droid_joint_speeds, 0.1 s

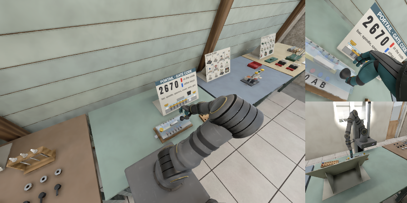R joints 106 25 43 126 43 20 -97, 296 -298 125, -1 1 -100, 98 -18 -1, 44, tips 12 11 105, 20 67 105, 5 68 105. Torso joints 592. Base. Camera 7 121 763, 59 -33 -74, -49 -87 0

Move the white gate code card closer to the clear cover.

[0.02, -0.01, 0.01, 0.01, 0.01, 0.00, -0.01, 0.45, 0.000, 0.000, 0.000, 0.000, 0.000, 0.000, 0.000, 0.000, 0.000, 0.000, 0.054, -0.140, 0.00]
